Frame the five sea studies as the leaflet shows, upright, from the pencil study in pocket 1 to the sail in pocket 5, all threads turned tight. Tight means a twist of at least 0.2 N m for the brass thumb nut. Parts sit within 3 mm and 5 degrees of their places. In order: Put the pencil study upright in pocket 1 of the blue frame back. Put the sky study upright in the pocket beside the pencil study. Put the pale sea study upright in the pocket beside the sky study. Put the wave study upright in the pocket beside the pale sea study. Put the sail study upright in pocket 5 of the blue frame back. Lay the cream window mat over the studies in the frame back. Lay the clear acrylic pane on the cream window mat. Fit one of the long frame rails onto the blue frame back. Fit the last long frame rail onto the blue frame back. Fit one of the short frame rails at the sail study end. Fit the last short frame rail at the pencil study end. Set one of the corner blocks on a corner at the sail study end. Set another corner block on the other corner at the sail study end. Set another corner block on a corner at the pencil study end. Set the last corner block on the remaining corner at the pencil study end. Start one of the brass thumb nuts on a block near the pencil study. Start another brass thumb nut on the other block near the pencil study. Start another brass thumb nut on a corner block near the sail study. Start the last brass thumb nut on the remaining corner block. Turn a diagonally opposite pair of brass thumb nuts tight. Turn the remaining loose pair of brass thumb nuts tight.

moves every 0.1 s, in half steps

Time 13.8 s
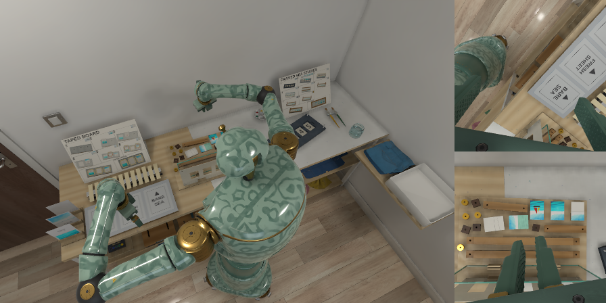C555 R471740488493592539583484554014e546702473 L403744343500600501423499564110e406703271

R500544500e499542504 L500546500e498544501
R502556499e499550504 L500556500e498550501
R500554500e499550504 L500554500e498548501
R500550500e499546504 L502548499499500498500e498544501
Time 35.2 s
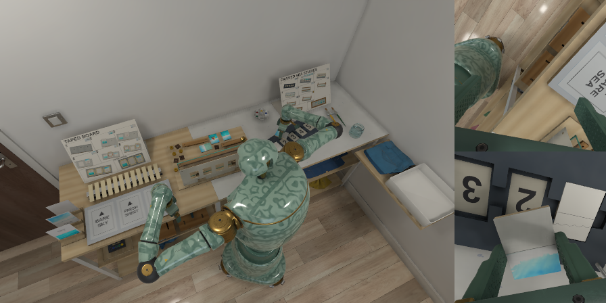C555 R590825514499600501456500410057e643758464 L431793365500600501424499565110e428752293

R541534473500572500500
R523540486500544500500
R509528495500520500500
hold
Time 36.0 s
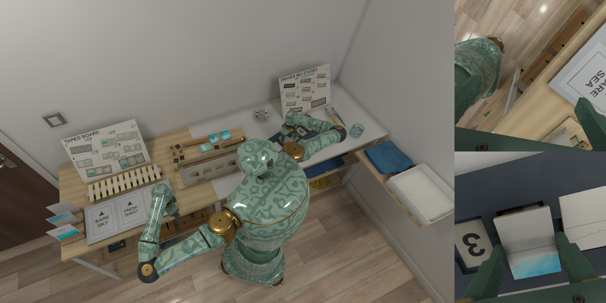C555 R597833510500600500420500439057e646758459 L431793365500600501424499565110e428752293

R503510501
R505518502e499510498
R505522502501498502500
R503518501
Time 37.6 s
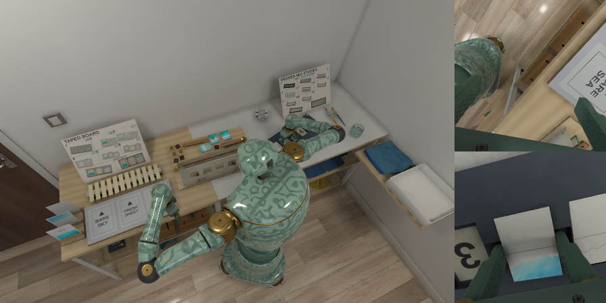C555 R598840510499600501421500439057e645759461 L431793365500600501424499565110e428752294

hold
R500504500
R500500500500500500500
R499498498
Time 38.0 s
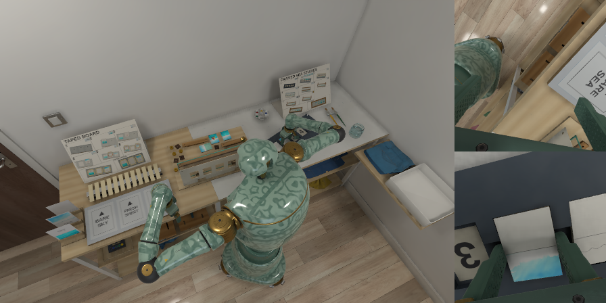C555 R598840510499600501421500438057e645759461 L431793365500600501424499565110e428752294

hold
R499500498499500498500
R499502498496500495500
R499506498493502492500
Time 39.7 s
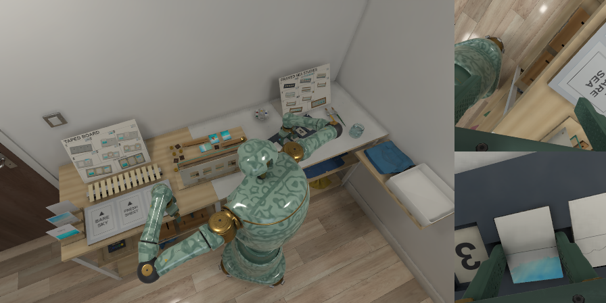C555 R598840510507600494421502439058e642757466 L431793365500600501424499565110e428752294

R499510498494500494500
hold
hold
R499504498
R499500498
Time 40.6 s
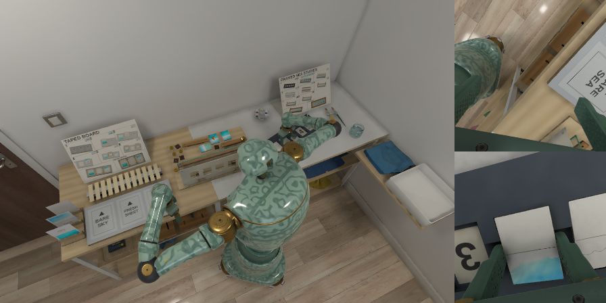C555 R598840510509599493421503439057e641756468 L431793365500600501424499565110e428752293

R501504496494500496500
R499506498494500494500
R499508498
hold
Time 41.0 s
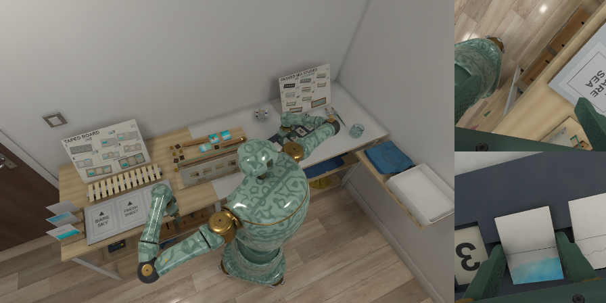C555 R598840510511599490421503439057e639756470 L431793365500600501424499565110e428752294

hold
R501504497499502496500
R499498498498502494500
R500494500
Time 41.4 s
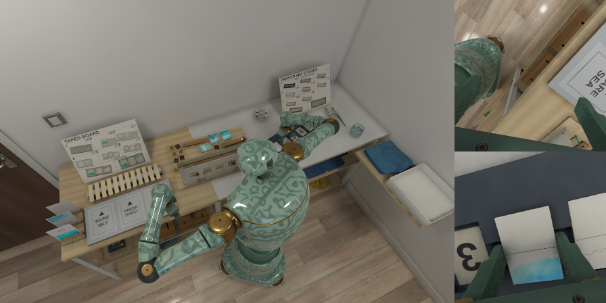C555 R598840510513599489421504439057e639756470 L431793365500600501424499565110e428752293

R498492501499500496500
hold
R500502500
R502510499
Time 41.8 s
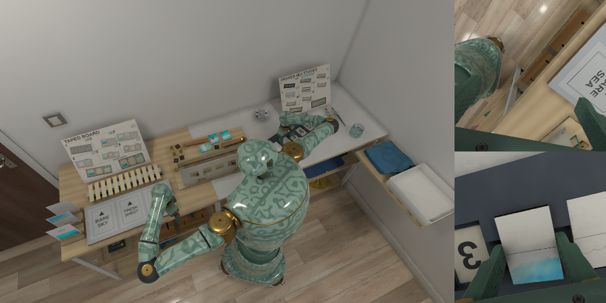C555 R598840510515598488421504439057e638755471 L431793365500600501424499565110e428752293

R502514499
hold
R502510499
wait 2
R502506499499502498500
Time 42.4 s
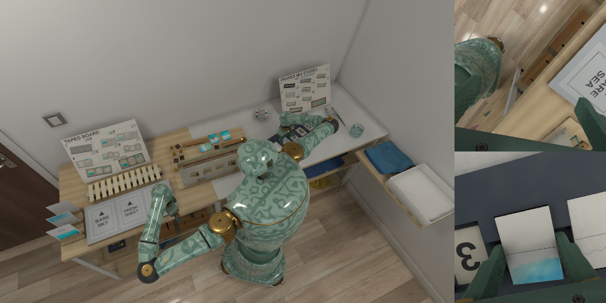C555 R598840510514598488421503439057e638755472 L431793365500600501424499565110e428752294

R502500499499502496500
R503496501
R503492501501500496500
R502496499
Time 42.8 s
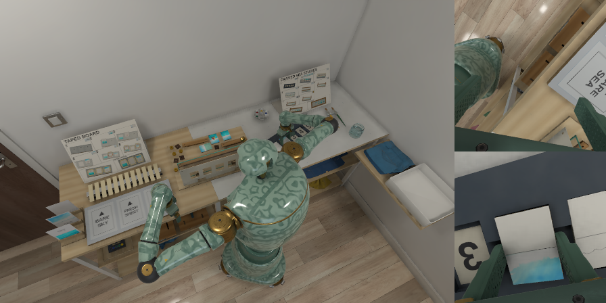C555 R598840510516598487420505440057e638755472 L431793365500600501424499565110e428752294

R502502499499500498500
R500510500
R500512500
R500512500
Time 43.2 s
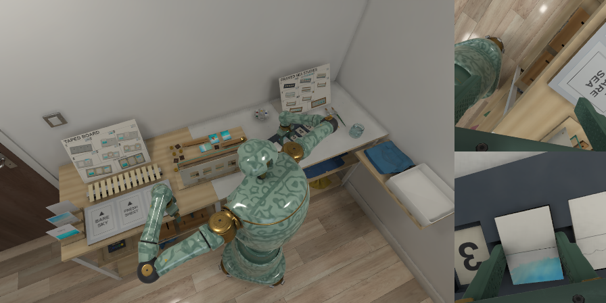C555 R598840510516598487421505439057e637755473 L431793365500600501424499565110e428752294

hold
hold
R500506500
R500502500503500497500
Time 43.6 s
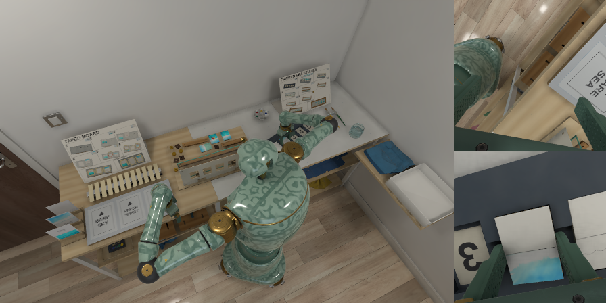C555 R598840510516598486421505439057e637755473 L431793365500600501424499565110e428752294

R498498501
R498494501504500499500
R498498501
R498502501
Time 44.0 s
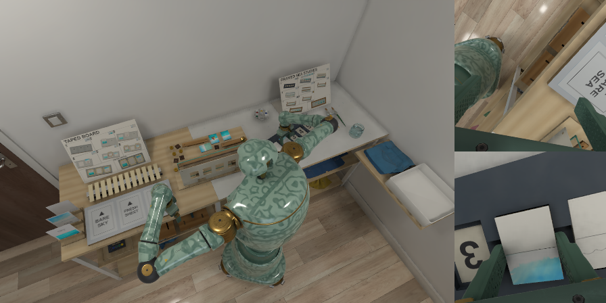C555 R598840510517598488421507439057e637755472 L431793365500600501424499565110e428752294

R498508501
R498514501
R500514500502500499500
hold
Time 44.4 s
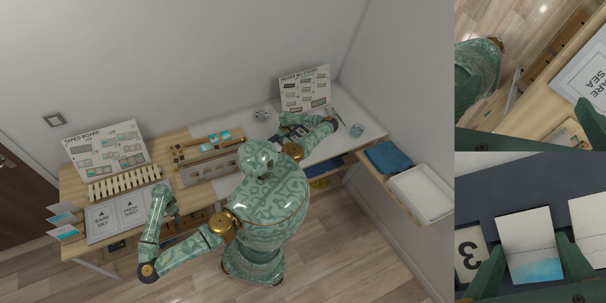C555 R598840510516598488421506439057e637755473 L431793365500600501424499565110e428752294

hold
hold
R500508500
R497504499500500500500
R499502498
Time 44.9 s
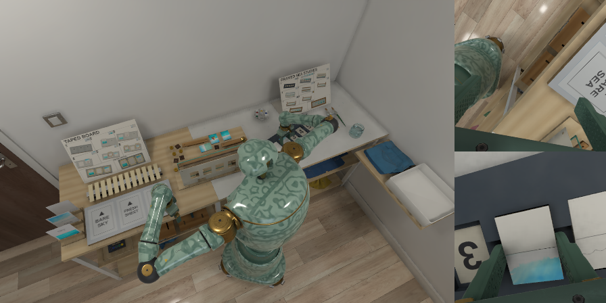C555 R598840510516598488421505439057e637755472 L431793365500600501424499565110e428752294

hold
R499500498
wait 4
R500500500
hold
R502502499
R502504499
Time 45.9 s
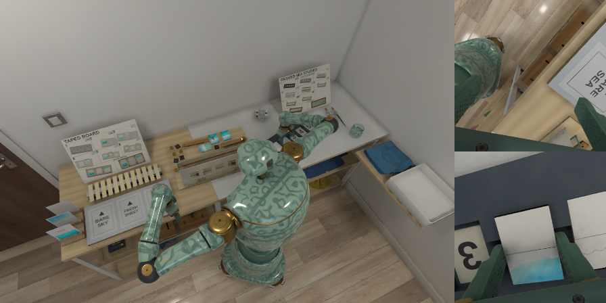C555 R598840510516598489421506439057e638755472 L431793365500600501424499565110e428752293

R502506499
hold
hold
R500502500
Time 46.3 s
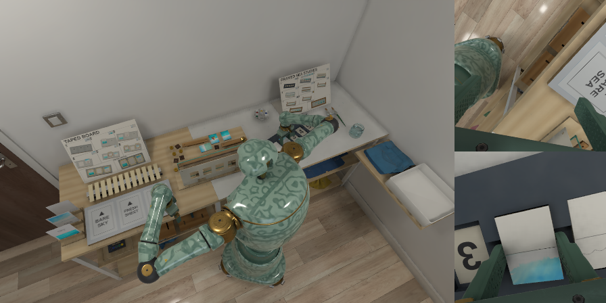C555 R598840510515598488421505439057e638755472 L431793365500600501424499565110e428752294

R500500500
R497498499500500500500
R497496499
R500496500
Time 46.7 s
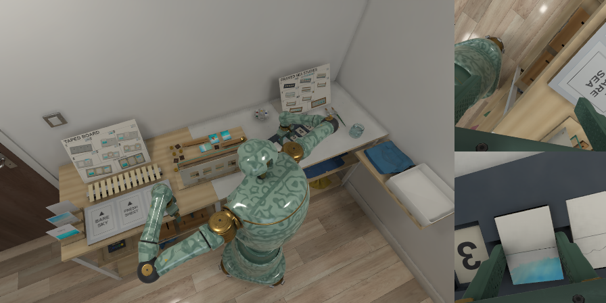C555 R598840510515598488421505439057e638755472 L431793365500600501424499565110e428752294

hold
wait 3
R503500501
hold
R503498501
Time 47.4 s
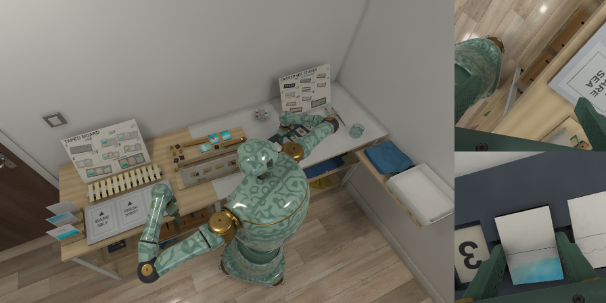C555 R598840510515598488421505439057e638755472 L431793365500600501424499565110e428752294

R503498501
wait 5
R502500499
hold
hold
R502502499
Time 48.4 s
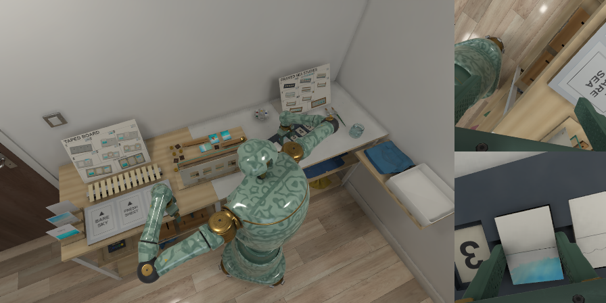C555 R598840510515598488421505439057e638754472 L431793365500600501424499565110e428752293

R502504499
R502504499
R502504499
hold
hold
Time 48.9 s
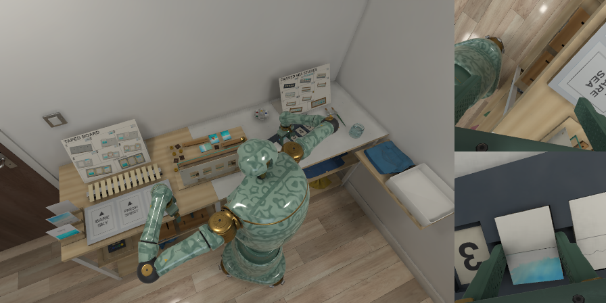C555 R598840510515598488421505439057e638754472 L431793365500600501424499565110e428752294

R503502501500500500510
R503502501500500500507
hold
R500500500
R500500500502500499500
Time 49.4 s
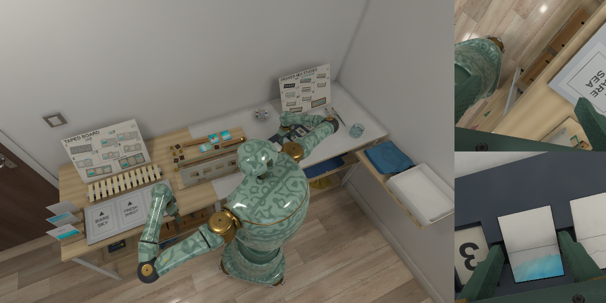C555 R599840510515598488421505439065e638754472 L431793365500600501424499565110e428752294

hold
hold
R497476499500498500500
R489448500500494500497
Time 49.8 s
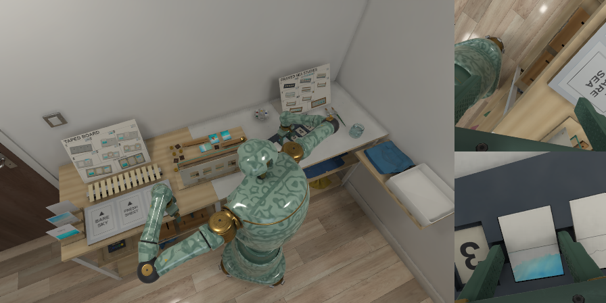C555 R598839510515598489421505439064e639754471 L431793365500600501424499565110e428752294

R461428497501484502500
R428424496501472504500
R398438494501466504500
R383456493501466504500
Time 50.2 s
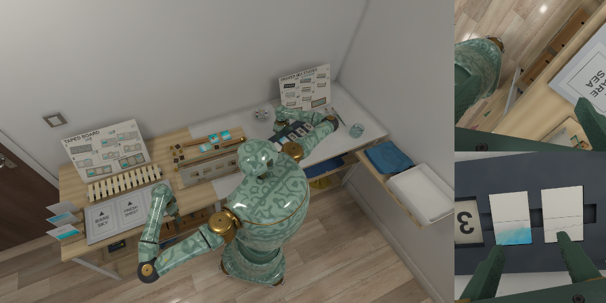C555 R585824509514599492432504427061e636753474 L431793365500600501424499565110e428752294

R374466492502464506500
R374468492502464506500
R376468491502464506500e418484563
R376468491500466506500e408476558
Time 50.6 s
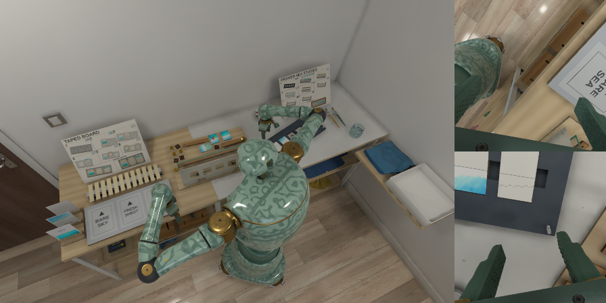C555 R559818508513599497453504412061e621750487 L431793365500600501424499565110e428752294

R374474492500466506500e402476552
R373484490500464506500
R373498490500464506500
R373508490500466506500
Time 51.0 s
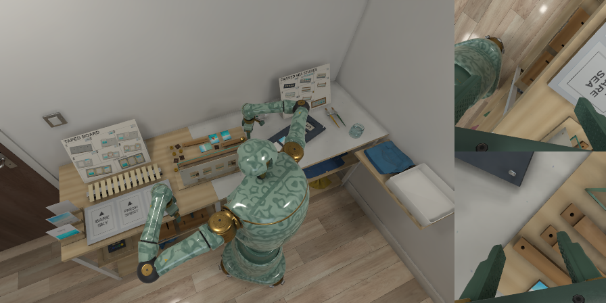C555 R533814506510600500477503403061e599746497 L431793365500600501424499565110e428753294

R371518488498466507500
R375522489498466507500
R375526489498464507500
R376526491498464507500
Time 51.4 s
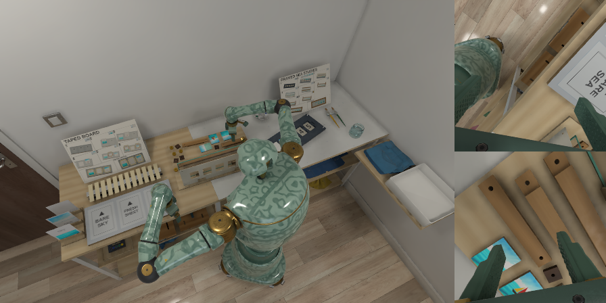C555 R506818504506600501502500400061e574748500 L431793365500600501424499565110e428753294

R376526491498466507500
R373526490500466506500
R375526489500466506500
R384526490500468506500
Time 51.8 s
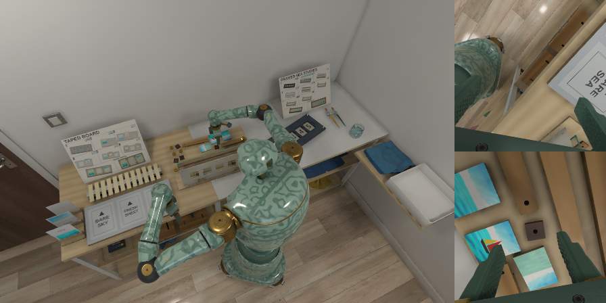C555 R479824501503600500527499404061e549755495 L431793365500600501424499565110e428753294

R417526493500476506500
R448526497500484506500
R477516502501492504500
R492508503
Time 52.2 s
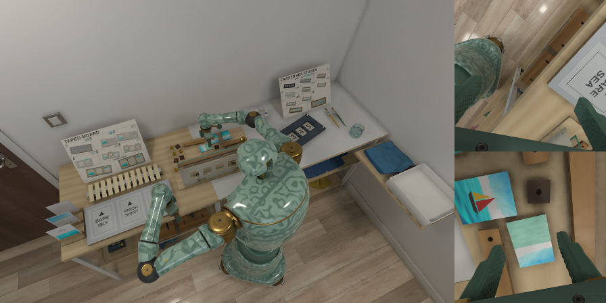C555 R467828500501600500539499408061e537760488 L431793365500600501424499565110e428753294

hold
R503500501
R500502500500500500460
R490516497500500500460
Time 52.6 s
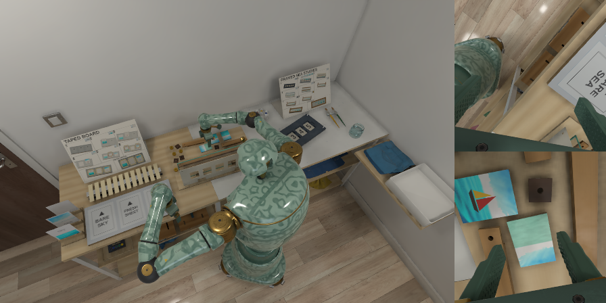C555 R466829500500600500539500408054e536760488 L431793365500600501424499565110e428753294

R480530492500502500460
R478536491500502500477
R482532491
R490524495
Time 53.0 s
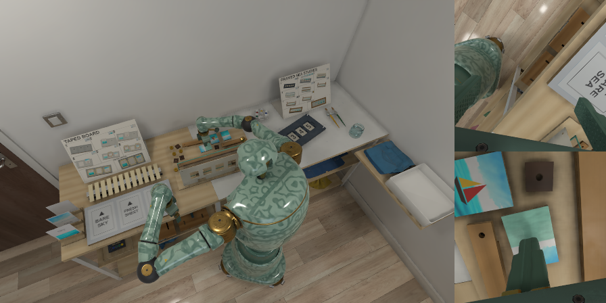C555 R462835499500600500539500408000e531764483 L431793365500600501424499565110e428753294

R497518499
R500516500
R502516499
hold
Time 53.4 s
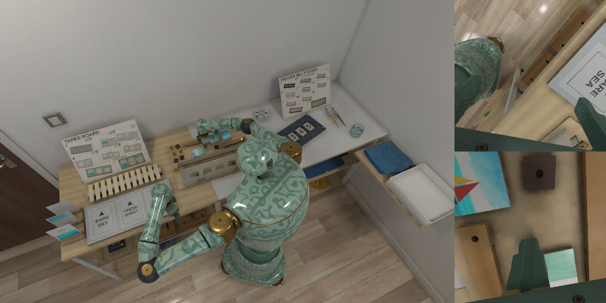C555 R462839499500600500539500408000e530767482 L431793365500600501424499565110e428753294

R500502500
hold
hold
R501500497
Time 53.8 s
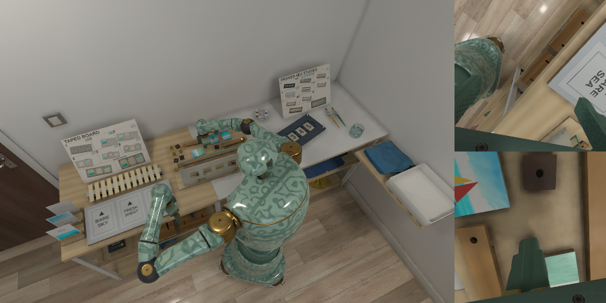C555 R461840499500600500539500408000e530767482 L431793365500600501424499565110e428753294

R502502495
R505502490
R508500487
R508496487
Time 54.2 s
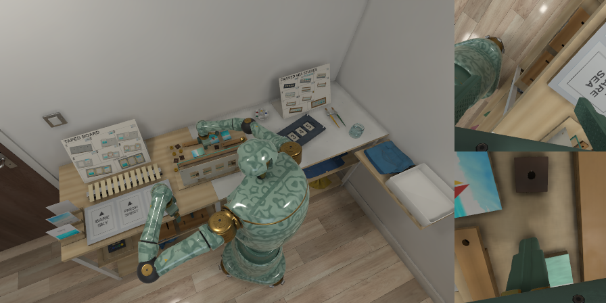C555 R463840496500600500539500408000e531767483 L431793365500600501424499565110e428753294

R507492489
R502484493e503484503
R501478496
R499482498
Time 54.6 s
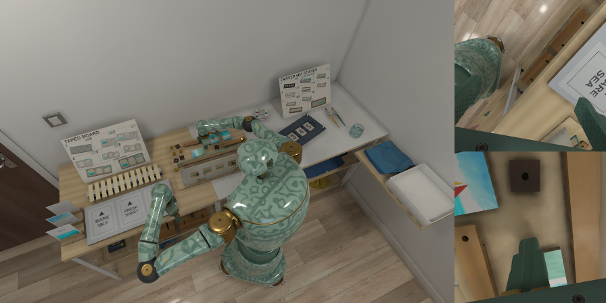C555 R463837495500600500539500408000e532764484 L431793365500600501424499565110e428752293

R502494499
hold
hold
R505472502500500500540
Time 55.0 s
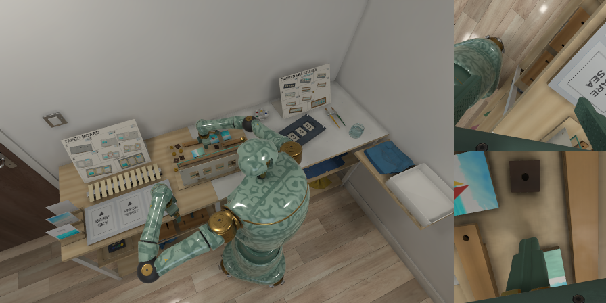C555 R463836495500600500539500408000e533764484 L431793365500600501424499565110e428752293

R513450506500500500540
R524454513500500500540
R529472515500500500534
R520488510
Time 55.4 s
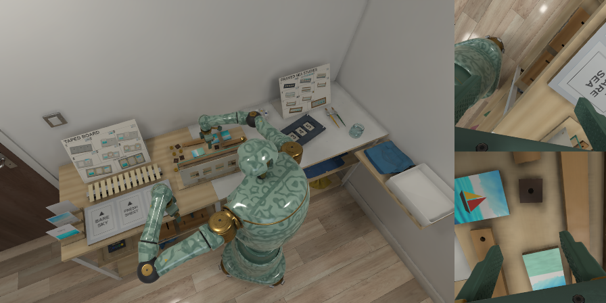C555 R467829498500600500539500408067e538759488 L431793365500600501424499565110e428752293

hold
hold
hold
R506480506500502500500
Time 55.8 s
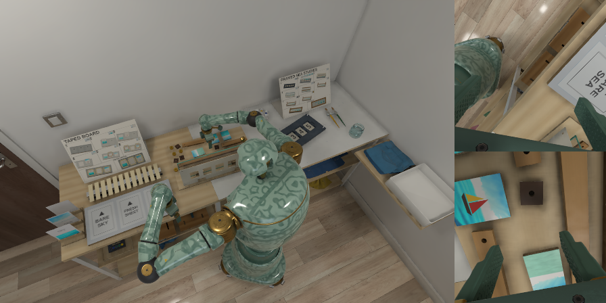C555 R468828498500600500539500408067e539759489 L431793365500600501424499565110e428752293

R517462519500506500494
R541462545500514500500
R564478567500522500500
R575486582500528500500
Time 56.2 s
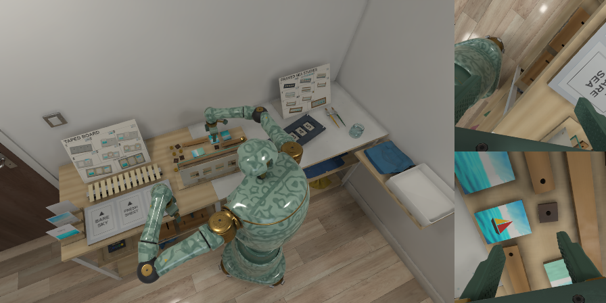C555 R478822509500600500527500404061e546756493 L431793365500600501424499565110e428752293

R579490585500530500500e562486525
R579490585500530500500
R581488586500530500500
R578490583500528500500
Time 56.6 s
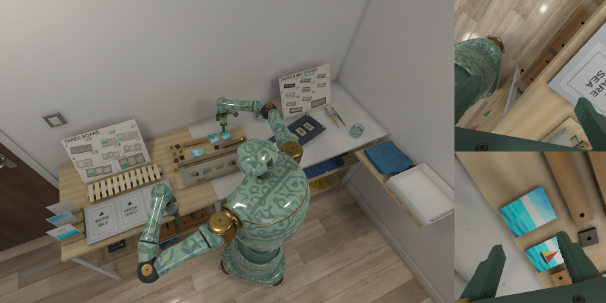C555 R492820524499600500508500400061e559754498 L431793365500600501424499565110e428752293

R574492578500526500500
R557494560499520498500
R541494543500516500500
R517496519502508499500
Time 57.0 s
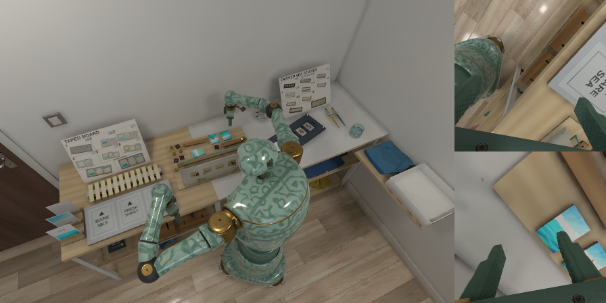C555 R505818538499600500491500400061e565754499 L431793365500600501424499565110e428752293

hold
R500498500
hold
B500500501
B499500509
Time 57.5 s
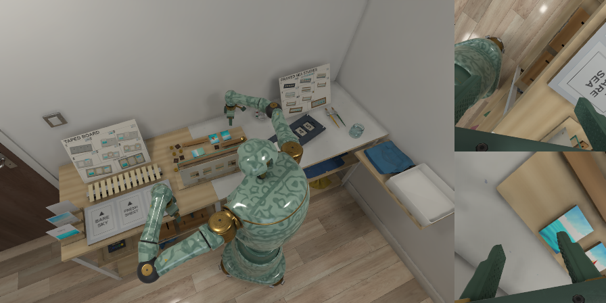C555 R505818539500600500491500400061e565754499 L431793365500600501424499565110e428752293

B496502525
B493504542
B491505556
B490505564
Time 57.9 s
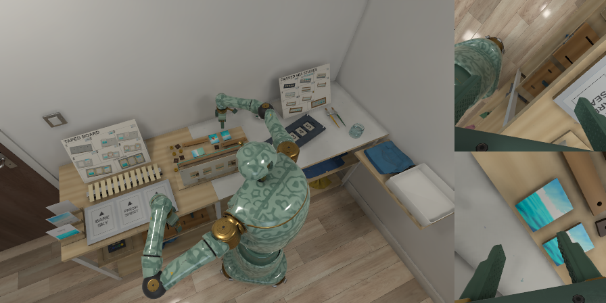C555 R487818530500600500502500400061e552754497 L432793349500600501418499557110e438752278

B490505567
B490505566
R502498499 B491505558
B493504545
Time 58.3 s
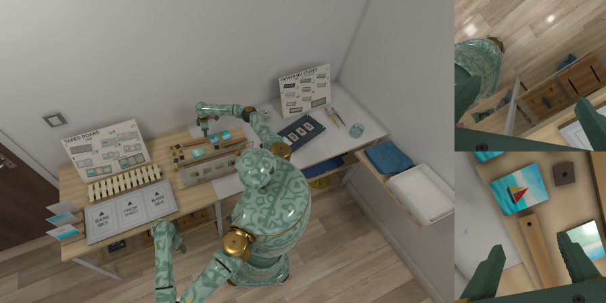C555 R462818513500600500519500402061e529753491 L438793326500600501409499542110e458752254

B496503529
hold
hold
hold
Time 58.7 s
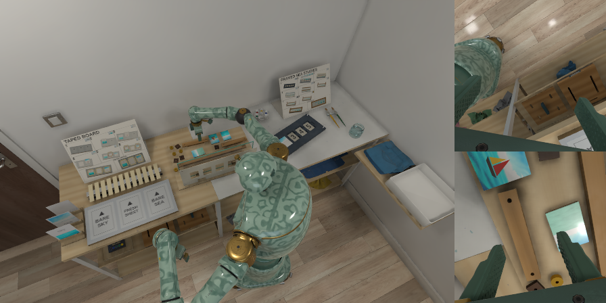C555 R453818505500600500526500403061e523753489 L442793317500600501407499536110e464752249

hold
hold
hold
R505510483500494500500
